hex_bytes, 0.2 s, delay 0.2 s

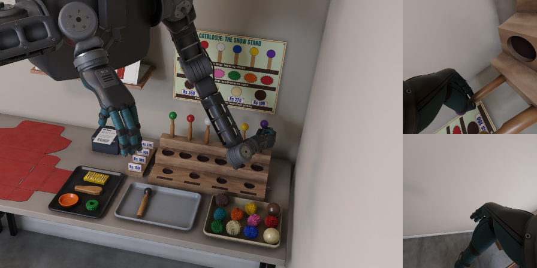R -132 503 790, 0 100 0, 68 0 -73, 96, tips 15 -12 123, 21 106 124, 4 106 125, -13 107 122. L 310 960 1580, 3 -2 100, -100 -2 3, 9, tips 14 -37 125, 21 -61 126, 3 -60 127, -10 -40 66. Base. Camera 1170, 4 53 85, 100 -7 0

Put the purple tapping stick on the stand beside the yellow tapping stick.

80080080080080080000080080080080080080080080080080080080082C80A7F5800800800FFF800800800800800800800800800800800800800800800
